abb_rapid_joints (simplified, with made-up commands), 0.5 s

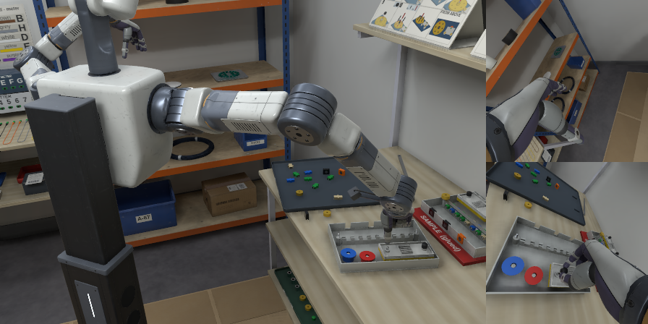R joints 54 111 -108 81 0 31 81, 235 -698 81, 0 1 -100, 100 7 0, 3, tips 15 35 124, 16 60 125, 7 45 63, -10 43 56, -22 42 51. L joints 95 58 -59 103 75 -98 40, 550 296 464, 0 0 -100, -100 0 0, 96, tips 15 12 123, 21 -106 124, 4 -106 125, -13 -107 122, -28 -104 102. Torso joints 766. Base. Camera -817 -796 814, 81 40 -44, 41 -91 -6
T_ROB_R: MoveAbsJ [54.1,110.8,-108.0,80.9,-0.5,31.4,81.3], v10, fine, tool0;
T_ROB_R: g_MoveTo 2.6;
T_ROB_R: Set_thumb [15.0,35.0,124.1];
T_ROB_R: Set_index [15.7,59.8,124.8];
T_ROB_R: Set_middle [6.5,45.4,62.6];
T_ROB_R: Set_ring [-10.0,43.1,55.6];
T_ROB_R: Set_little [-21.9,41.9,50.8];
T_ROB_L: MoveAbsJ [95.5,57.5,-58.5,103.4,75.0,-97.6,40.3], v10, fine, tool0;
T_ROB_L: g_MoveTo 96.0;
T_ROB_L: Set_thumb [15.1,12.0,123.1];
T_ROB_L: Set_index [21.1,-105.7,124.2];
T_ROB_L: Set_middle [4.0,-106.2,125.3];
T_ROB_L: Set_ring [-12.5,-106.9,121.5];
T_ROB_L: Set_little [-28.1,-104.4,102.2];
Set_torso [766.4];
Set_base [0.0,0.0,0.0];

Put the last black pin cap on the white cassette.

T_ROB_R: MoveAbsJ [56.1,109.0,-111.3,79.3,1.6,31.0,78.9], v30, fine, tool0;
T_ROB_R: g_MoveTo 0.0;
T_ROB_R: Set_thumb [16.1,45.4,120.9];
T_ROB_R: Set_index [17.3,49.2,121.2];
T_ROB_R: Set_middle [6.4,44.6,63.4];
T_ROB_R: Set_ring [-10.1,43.4,55.5];
T_ROB_R: Set_little [-21.5,41.9,50.7];
T_ROB_L: MoveAbsJ [95.5,57.4,-58.5,103.3,75.0,-97.6,40.3], v10, fine, tool0;
Set_base [0.0,-0.1,0.0];
